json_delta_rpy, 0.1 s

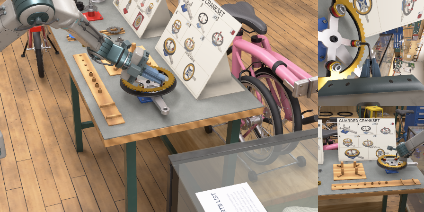R 692 -147 113, 74 -46 -49, 42 -26 87, 5. Base. Camera -39 -1473 985, 40 74 -54, 88 -47 1

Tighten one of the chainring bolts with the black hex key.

{"arm": {"position": {"x": -2.1, "y": 2.8, "z": 0.0}, "rotation": {"roll": 0.0, "pitch": 0.0, "yaw": -4.1}, "grip": 0.00}}
